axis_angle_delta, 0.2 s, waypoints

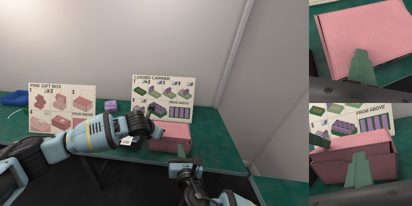R 549 -51 118, 98 13 -14, 13 -99 -2, 0. L 626 46 124, 58 -33 -74, -50 -87 -1, 0. Base. Camera 203 12 568, 83 11 -55, 13 -99 0

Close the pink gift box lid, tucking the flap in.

right position: -1.0 -2.2 1.5; rotation: -0.21 0.98 0.00 6.5
left position: -0.3 0.0 -1.3; rotation: -0.80 -0.44 0.40 0.7; gripper: 0.0
base: 0.0 0.0 0.0
